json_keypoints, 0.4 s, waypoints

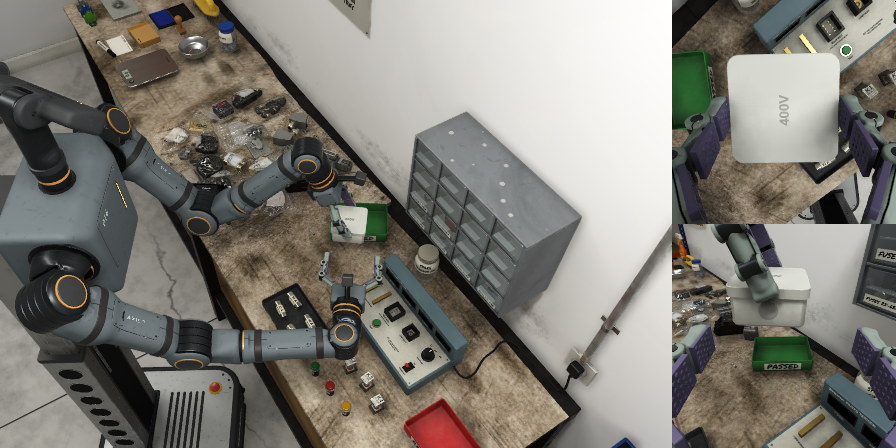R 622 50 300, 12 99 -3, 99 -12 0, 106. L 616 148 321, 40 -7 -91, -14 -99 1, 84. Camera 568 -803 1524, 1 61 -79, 100 -3 -1
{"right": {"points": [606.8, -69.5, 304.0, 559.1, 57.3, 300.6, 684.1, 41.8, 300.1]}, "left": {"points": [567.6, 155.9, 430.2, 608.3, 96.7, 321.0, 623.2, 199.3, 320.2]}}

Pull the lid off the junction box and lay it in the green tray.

{"right": {"points": [606.6, -69.4, 303.9, 558.8, 57.4, 300.9, 683.8, 41.9, 300.1]}, "left": {"points": [581.7, 147.4, 440.7, 624.8, 94.8, 331.9, 636.8, 184.7, 331.0]}}
